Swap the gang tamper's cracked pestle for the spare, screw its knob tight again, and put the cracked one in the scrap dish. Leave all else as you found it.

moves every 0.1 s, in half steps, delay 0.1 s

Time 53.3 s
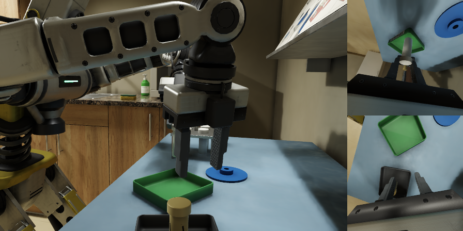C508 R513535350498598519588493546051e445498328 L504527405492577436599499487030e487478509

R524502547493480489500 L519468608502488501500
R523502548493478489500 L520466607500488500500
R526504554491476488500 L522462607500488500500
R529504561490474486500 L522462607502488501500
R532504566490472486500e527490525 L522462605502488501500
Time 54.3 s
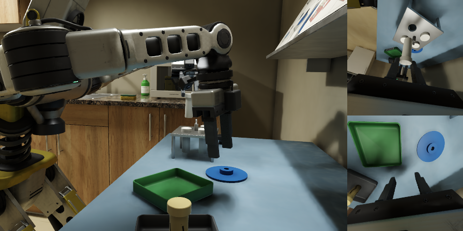C508 R527538383515599502554490584051e460495342 L514515457504576436600499506030e468480549

R523508555488478492500 L503530510
R520508552488478492500 L501514503
R518508551488480492500 L500504500
R518508551489482494500
R521516556491484495500
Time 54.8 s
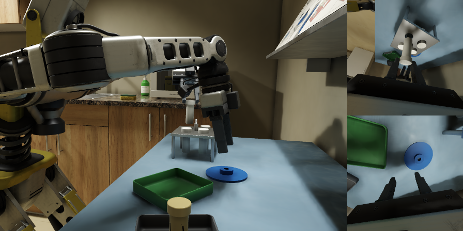C508 R532540397522597495536497593051e467495352 L514519458504577436600500506030e468482550

R524528564491484495500
R521536556492488497500
R511534534
R504524512
R501514504
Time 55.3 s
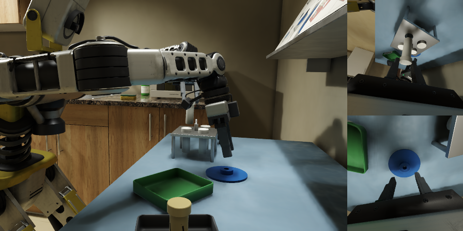C508 R536547409525597492528501596051e472498362 L514519458504577436600500506030e468482550

R499504502
hold
hold
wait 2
R501514498 L500508500499500497500
R501530498 L498516499499500496500
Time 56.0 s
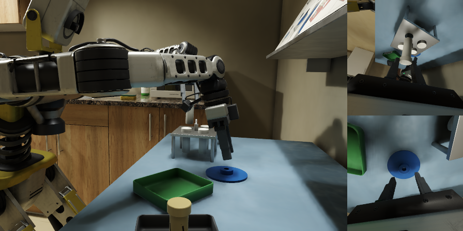C508 R536549409525597492528500596051e472498362 L514520458505577436600499506030e468482550

R501542498 L498520499
R500540500501500498500 L498520499
R498532499 L500524500
R500522500500500500491 L500528500
R500512500 L500540500
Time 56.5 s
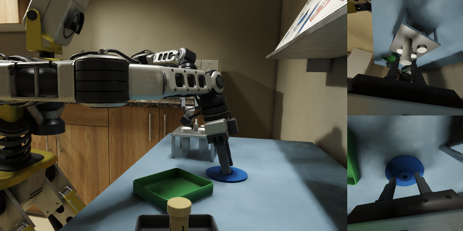C508 R536558409525597492528500596046e472503361 L514526458506577436600498506030e468484551

R499504502500500500475 L500552500
L500552500
L502544501
L500534500
L500522500
